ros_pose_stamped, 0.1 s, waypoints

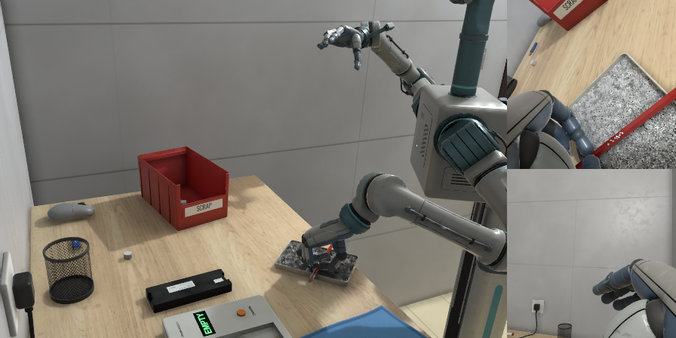R 356 -103 387, 8 83 -55, 75 31 59, 93, tips 15 -10 122, 21 103 119, 4 105 123, -13 105 119, -28 101 98. L 384 413 10, 2 14 -99, -98 19 0, 0, tips 18 -41 103, 19 -57 103, 7 -33 77, -8 -29 70, -17 -31 63. Camera 409 1259 576, 13 -92 -38, -99 -15 3
right_pose: {position: {x: 0.3558, y: -0.1034, z: 0.3872}, orientation: {x: -0.379, y: -0.794, z: -0.447, w: 0.163}}
right_gripper: {position: 0.0931}
right_thumb: {thumb_x: 0.0148, thumb_y: -0.0097, thumb_z: 0.1220}
right_index: {index_x: 0.0213, index_y: 0.1034, index_z: 0.1191}
right_middle: {middle_x: 0.0039, middle_y: 0.1051, middle_z: 0.1229}
right_ring: {ring_x: -0.0126, ring_y: 0.1054, ring_z: 0.1195}
right_little: {little_x: -0.0284, little_y: 0.1015, little_z: 0.0984}
left_pose: {position: {x: 0.3839, y: 0.4126, z: 0.0102}, orientation: {x: -0.636, y: 0.769, z: 0.047, w: 0.053}}
left_gripper: {position: 0.0000}
left_thumb: {thumb_x: 0.0180, thumb_y: -0.0409, thumb_z: 0.1033}
left_index: {index_x: 0.0192, index_y: -0.0565, index_z: 0.1031}
left_middle: {middle_x: 0.0069, middle_y: -0.0331, middle_z: 0.0770}
left_ring: {ring_x: -0.0084, ring_y: -0.0294, ring_z: 0.0701}
left_little: {little_x: -0.0174, little_y: -0.0305, little_z: 0.0626}

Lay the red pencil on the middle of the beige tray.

right_pose: {position: {x: 0.3560, y: -0.1034, z: 0.3871}, orientation: {x: -0.379, y: -0.794, z: -0.447, w: 0.163}}
left_pose: {position: {x: 0.3934, y: 0.4101, z: 0.0102}, orientation: {x: -0.636, y: 0.768, z: 0.046, w: 0.054}}
left_gripper: {position: 0.0001}
left_thumb: {thumb_x: 0.0184, thumb_y: -0.0429, thumb_z: 0.1022}
left_index: {index_x: 0.0192, index_y: -0.0546, index_z: 0.1023}
left_middle: {middle_x: 0.0069, middle_y: -0.0331, middle_z: 0.0768}
left_ring: {ring_x: -0.0088, ring_y: -0.0293, ring_z: 0.0683}
left_little: {little_x: -0.0162, little_y: -0.0314, little_z: 0.0622}
